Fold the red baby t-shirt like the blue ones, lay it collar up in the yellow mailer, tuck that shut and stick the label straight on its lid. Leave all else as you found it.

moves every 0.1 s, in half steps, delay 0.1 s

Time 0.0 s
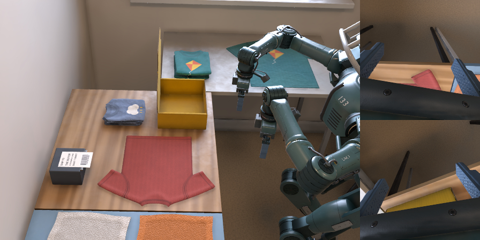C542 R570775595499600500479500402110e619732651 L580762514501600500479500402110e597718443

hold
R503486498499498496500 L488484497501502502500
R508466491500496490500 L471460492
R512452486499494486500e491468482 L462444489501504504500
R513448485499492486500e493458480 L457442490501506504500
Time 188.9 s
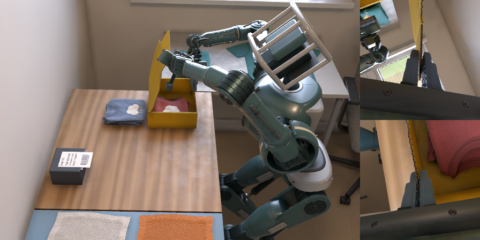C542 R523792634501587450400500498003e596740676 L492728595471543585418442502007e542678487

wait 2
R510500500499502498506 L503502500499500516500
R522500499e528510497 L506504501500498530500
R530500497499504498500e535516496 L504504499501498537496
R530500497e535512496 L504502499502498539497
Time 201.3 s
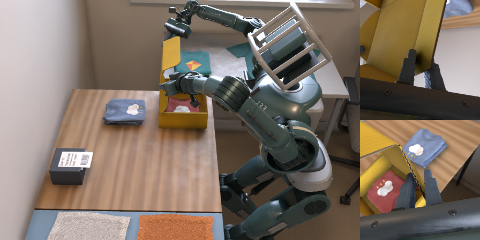C542 R491747649442558443430500571012e595739676 L491748581442553562427500432012e540680487

R507500492500536500497 L506502508500462500497e522486559
R507500490500536500500 L507502510500464500500e523490560
R507500492500532500509 L506502508500468500509e523494556
R512500486498518501500 L511502514e516498541
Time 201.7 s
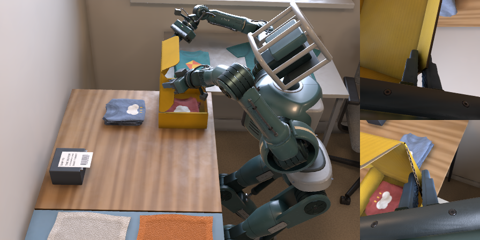C542 R492747648429558460451500587008e602741676 L492748582428553544448500415008e545678498

R514500479498502501519 L515500523501498502517
R515500476500490500500 L515500523501510502500
R513500480500484500511 L513500520500516500510
R512498483500480500500 L512500516502520499500
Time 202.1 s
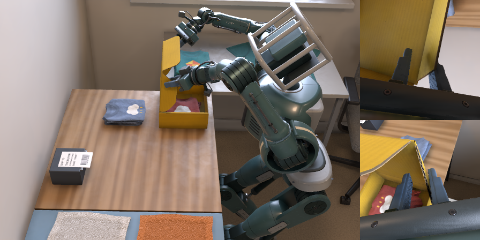C542 R495747644428557460451500587031e604742675 L495748586427553544448499414031e545678501

R513500485500476500511 L512500516500524500511
R513500480500472500500 L516500518500528500500
R512500483499470498509 L516500518500530500509e487506477
R514498479499468498500 L517498519502532499500e486506475
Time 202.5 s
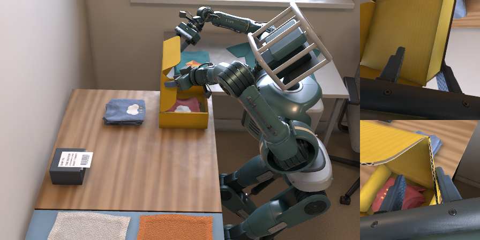C542 R498747642436557449438500578054e603742676 L497748589435553555435500424054e543679496

R514498479498468501509 L516498518500532500509e483508475
R514500479498468501500 L518500517500532500500e483512475
R515500483500466500509 L517500515500534500509e485512477
R513500485500466500500 L515500513500534500500e486510478
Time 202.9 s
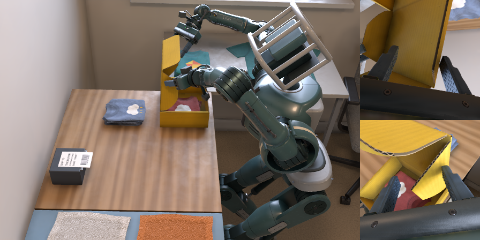C542 R501747639448557437423500564072e600741676 L501748591448553567421500439073e540680491

R511500491500470500500 L510500507500530500500e487508480
R508500497499482498500 L508500501502518499500e492506486
hold
hold
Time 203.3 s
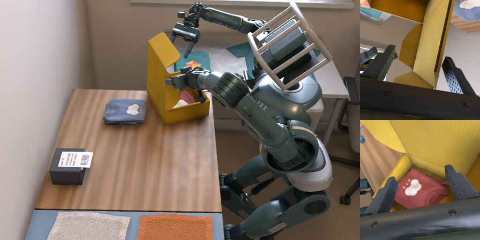C542 R503747638459557429413500550077e597739676 L503748592460553575412500453077e538682488

hold
hold
hold
R495492519504500499496 L498502497500496500496
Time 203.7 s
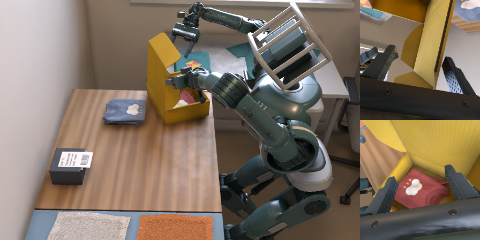C542 R503747638459557429413501550077e596739676 L503748592460553575412500453077e538682488

R489484538508500497500 L498504494500490500500
R488478547509502496496 L497506492500488500500
R490478546509502496500 L497506492500488500497
R488478547508502497496 L498506491500488500500
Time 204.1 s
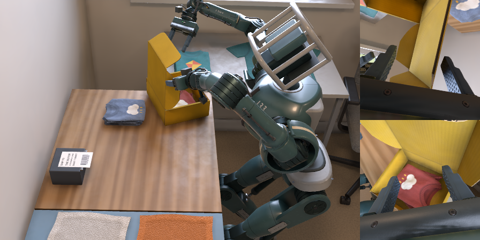C542 R501743647460563433414500551069e592737677 L502749591455553572416500446070e538682488

R484482545508502497500 L500506493498488501496
R472490539509502496496 L497506492500488500500
R459498532509504496500 L497506492500488500496
R449502526508504494496 L498506491500488500500
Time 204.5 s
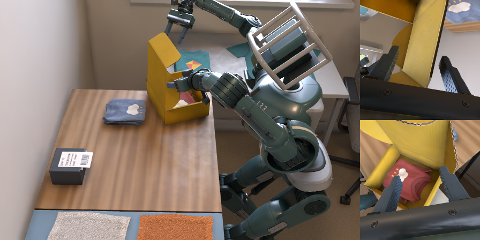C542 R495740655461568437415499552061e583734676 L502751589448553567421500439062e538682489

R449502526508504494500 L500506493500488500496
R449502526509504496496 L498506491500488500500
R453502524509504496500e453474485 L496506491500490500496
R469500516506504498496 L498504494500494500500
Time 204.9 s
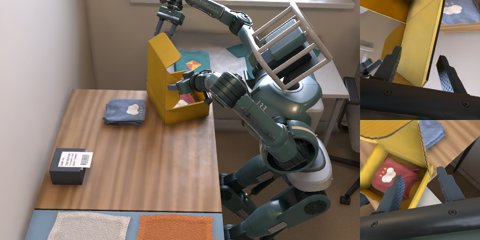C542 R484741660463573442416500554053e572729673 L501752587443553562426500432054e538683490

hold
R501502502500500500496
hold
R500500500500500500496
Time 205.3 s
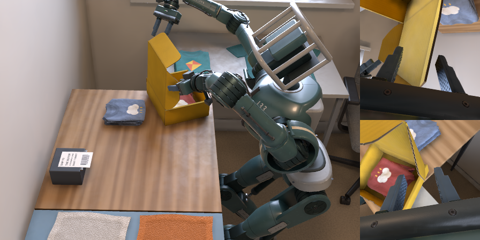C542 R483741661463573443416500555045e571729673 L501752587442553562427500432054e538683490

R499502498 L500500500500500500495
R493512490502500499495 L499500498500496503500
R487524480503500498500 L498502494500494503500
R483530475504500499495 L500502493500492500495
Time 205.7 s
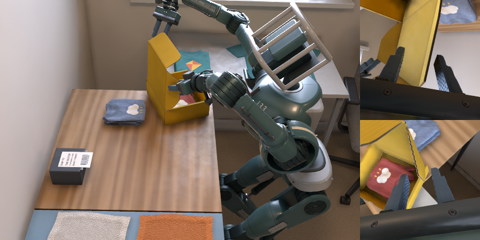C542 R482743659463574444416500555036e570729673 L501752586440553560428499430049e538683491

R483530475504498499500 L498502491500492500500
R483528475503498498495 L500504493498492501495e507494510
R483528475503500498500 L500504493500492503500e507494510
R485530474504500499496 L500502493501492502495
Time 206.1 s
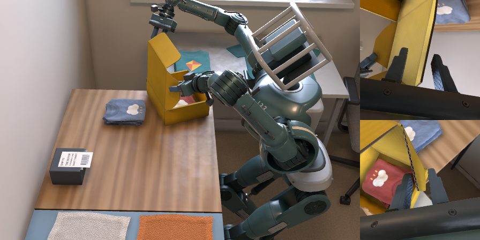C542 R478750654465576446416499554026e568730672 L501753585436552557433498426039e539682492

R487528477504498499500 L498502494500492500500
R491518484 L499502496500496500495
R496506495502500499500
L499500498500500500495
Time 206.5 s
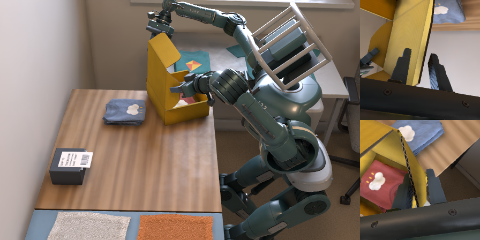C542 R476754650466578447416499554022e567730672 L501753584434552555435498424029e539682493

R500498500500500500495
L500500500500500500495
R500500500500500500495
L500500500500500500495
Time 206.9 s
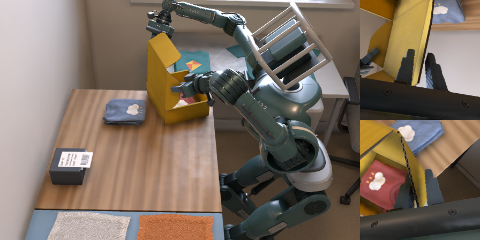C542 R476753650466578448416499554012e567730672 L501753584434552555435498424019e539682493

R500500500500500500496
L500500500500500500495
R500500500500500500497
hold
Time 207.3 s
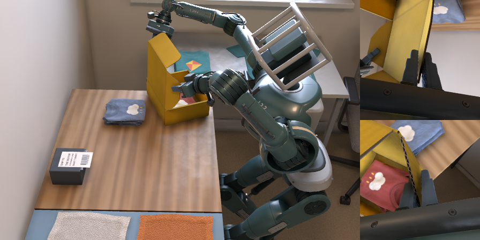C542 R476753650465578448416499554003e567730672 L501753584434552555435498424008e539682493

hold
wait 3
R501500502499500498497
Le492508496
R500500500 Le472526483
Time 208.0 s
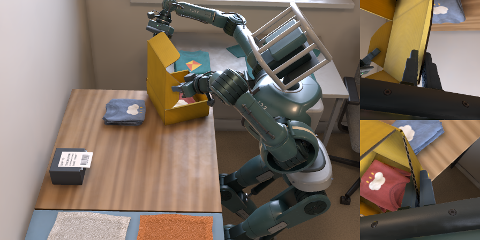C542 R476753651466578448416499554002e567730672 L501753584434552555435498424008e538682492

R499500498500500500504 Le455544474
L500500500e449554473
Le453558475
Le456562478
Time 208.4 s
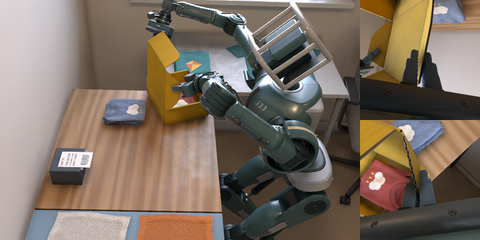C542 R476753651466578448416499554002e567730672 L501753584434552554435498424008e529693487

Le458566482
L497498500e463566485
R504500495499510498500 L495500496502490499500e478544501
R507502490499522496500 L491500492502478496500
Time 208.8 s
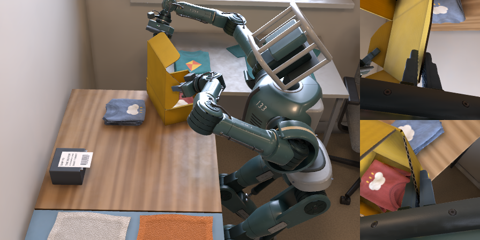C542 R476753650464578449417499556002e568730672 L500753583433552553437499422008e522705484

R510502487499526496500 L493500490502474496500
R512502486498526497500 L493500490502472499500
R512502483499528498500 L493500490500472500500
R512502483499528498500 L493500490500474500497
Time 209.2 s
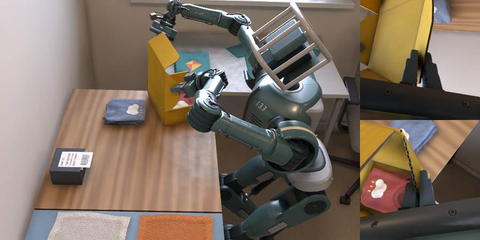C542 R478753647455579457430499572002e575732674 L499753581425553539454500411009e522704490

R511502482499526498500 L493500490500478500500
R511502482499526498500 L491500492500480500500
R512502486499530498500 L491502489500480500505
R512502486499530498500 L493502490500480500500
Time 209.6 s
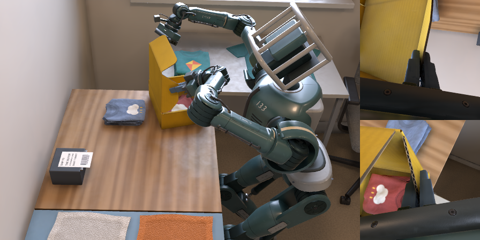C542 R481753644448579467446500584002e580733675 L497753580420553527468500405006e523704495

R512502483499528498500 L491500492500480500500
R510502480499526498500 L492500493500480500500
R511502479499526498500 L492500493500480500500e509494526
R511502479499526498500 L491500494500480500497
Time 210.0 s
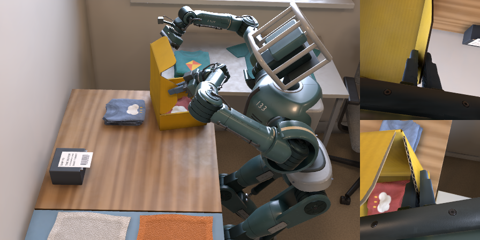C542 R483753640442578479466500594002e582734676 L496753578417553515482500402008e524703500

R510502480499526498500 L492500496500480500500
R508502481499526498500 L492500496500478500503
R506502488500526497500 L496500498500476500500
R504502492500520497500 L499502506500474500500
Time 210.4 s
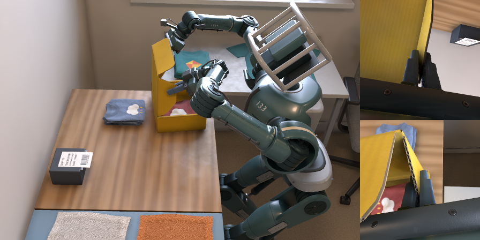C542 R485753637439578490484500599002e581734676 L494753577415553502497500400008e526704506

R501502494499512498500 L502502509500482500500
hold
hold
L500500500500500500500
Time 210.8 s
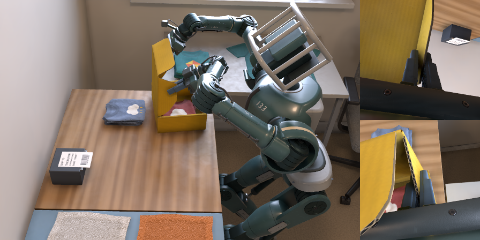C542 R485753636438578494490500600002e581734676 L495753578415553495505500400008e527705510

L498502501500500500509
R500504497500500497500 L498504514500502500500
R501504494 L496506528500508500514
R501504494500500497500 L499506531500514500500
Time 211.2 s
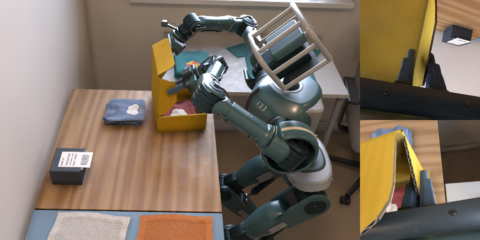C542 R485753636438578494491500600002e580733676 L494754581415553497503500400026e527706512

L499502526500520500513
L502500519500526500500e493492475
L504500515500532500511e492490466
L507500512500536500500
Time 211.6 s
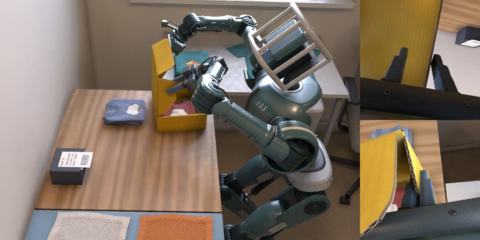C542 R485753636438578495491500600002e580733675 L495754585416553512486499401049e526705508

L507500510502538499509
L509500508502540499500
L509500508500540500507
L510500507500540500500e490500447
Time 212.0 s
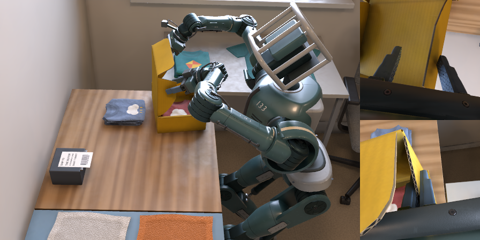C542 R485753636438579495491500600002e580733675 L497754586423553534460500409066e523705498

L511498504501540502504
L513498500501540502500
L512498499500538500500
L508498501500528500500
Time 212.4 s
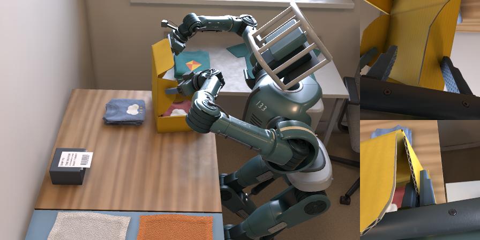C542 R485753636438579495491500600002e580733675 L499754586435553554436500423070e521707486

L504498502
hold
hold
R513510500499500508500 L516502501501518502500
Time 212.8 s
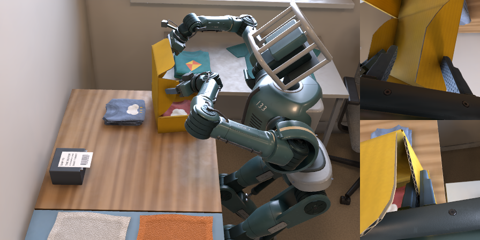C542 R485753636438579494491500600002e580733675 L500754586438553557432500426070e521707484

R526516501497500520500 L533506500501534502500
R531520501497500525500 L540510497500540500500e501508452
R530520500497498525500 L538512496500540500500e503506455
R528522501498498524500 L534516494500540500500e503506458
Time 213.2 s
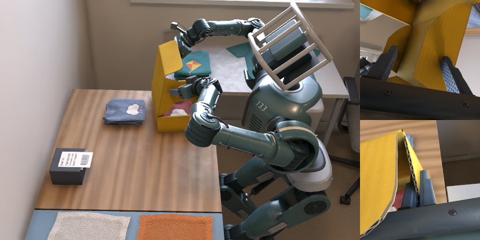C542 R490755636424565493492501600002e595739677 L508756586454553571416500446070e521709475

R527524499498498524500e568532491 L532518493500538500500
R527526499498498524500 L529520495499528506500
R527526499498500524500 L527526499499516511500
R526526501498500524500 L525528503500508513500
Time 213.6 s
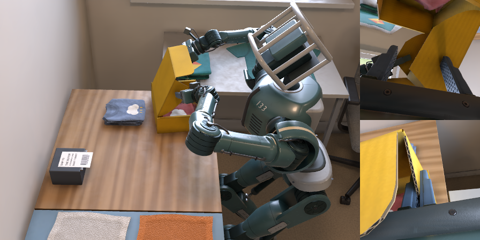C542 R496759637412548492492501600003e611746674 L514761584467552579407496463070e520712470

R526528501500498523500 L525528503500504513500
R524528502500498523500 L524528505498500514500
R523528500498500524500 L521528504498500514500
R521530501497500522500 L519532505500500513500
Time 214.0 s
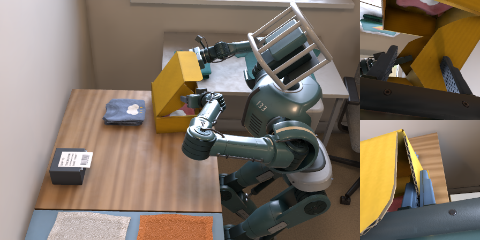C542 R501764638404528491491501600003e624754668 L519767585463550578407487464070e517719473

R520530500497500522500e546570455 L518532504500500513500
R519532498498498524500e542582443 L518532504498502514500
R516530498497498522500e536574442 L515530503498502514500
R509520498499498511500 L507520502
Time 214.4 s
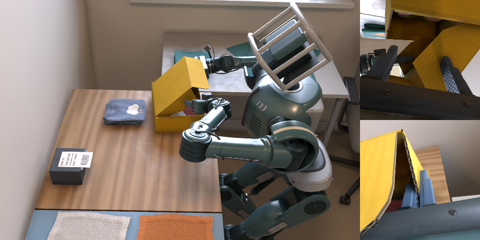C542 R505769638401509491491501600002e633771656 L523773585458547578409478465070e515726477

R503510498
R502506499500500497500
hold
hold
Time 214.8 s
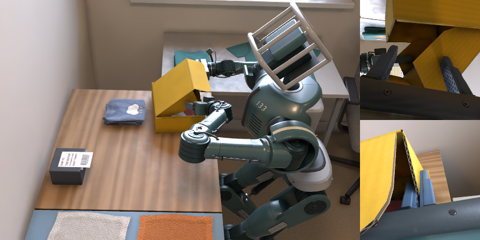C542 R505770638401507491491501600002e634773654 L523774585458546578409477465070e515727478

R500506500500498497500 L505490484496504495495e507472482
L509482466491506489500
L510478457491508484495
R500504500 L505480461489508483495
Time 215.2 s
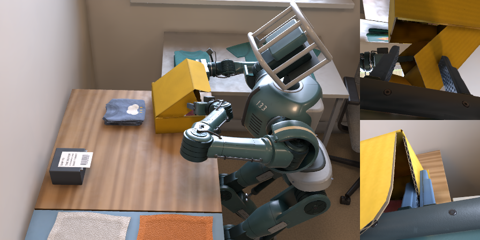C542 R505770638401506490491501600002e634772654 L525772580464552577407482469065e518719471

R500504500 L478480474489508486500
L447482487490508487495
L432482494492508486500e540414497
L434484495492508486495e552392526
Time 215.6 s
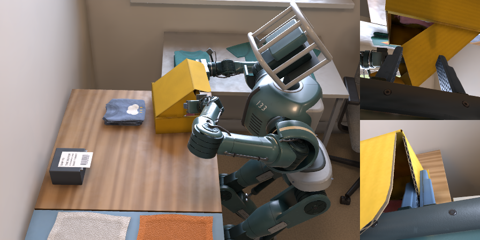C542 R506770637401507490490501600002e634772654 L516768576475561575403490476055e524704466

L448484497493506488500e560386552
L461488505496504491495e580378598
L463490501498502494500e602382633
L464490495495502494495e588424622
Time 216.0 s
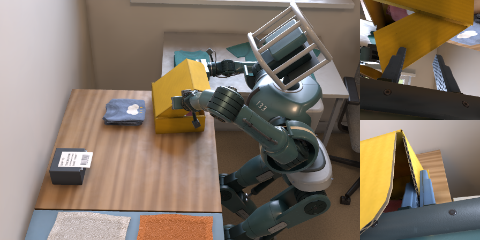C542 R505770637401507490490501600002e634772654 L506765576482565574402496480045e541679485

L451482495494504492500e549470584
L444484495491508489495e504504538
L458490494493504490500e477518493
L482498496496500495495e468520464
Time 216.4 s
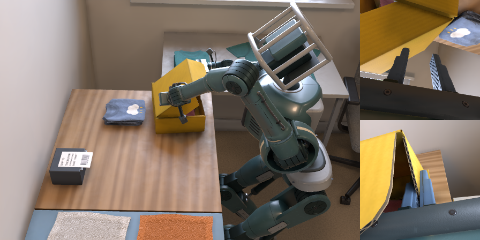C542 R506770637401507490490501600002e634772655 L496762574489570571401501483035e545677495

L496500498e470518457
L500500500500500500495e472518461
L500500500e476518465
L498500501500500500495e479518469
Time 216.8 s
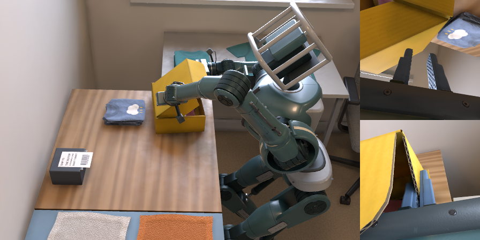C542 R506770637401507490490501600002e634772655 L495762574489570571401502483025e539681487

Le481520472
L500500500500500500495e482518473
Le483518475
Le485520477
